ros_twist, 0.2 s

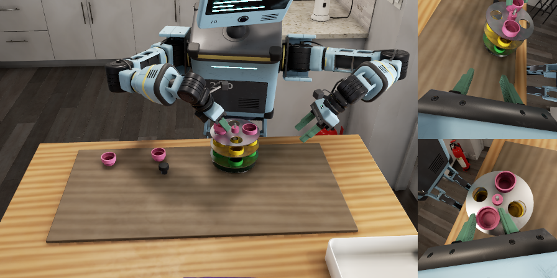R 442 -20 167, -40 40 -83, 72 69 -1, 49. L 446 246 155, 11 -66 -74, -99 -17 1, 58. Base. Camera 1614 87 920, -82 -10 -57, -12 99 -1

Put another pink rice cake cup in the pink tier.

right_twist: {linear: {x: 0.006, y: -0.006, z: -0.035}, angular: {x: 0.27, y: 0.23, z: 0.00}}
right_gripper: {position: 0.046}
left_twist: {linear: {x: 0.000, y: 0.000, z: 0.000}, angular: {x: 0.00, y: 0.00, z: 0.00}}
left_gripper: {position: 0.058}
cmd_vel: {linear: {x: 0.000, y: 0.000}, angular: {z: 0.00}}
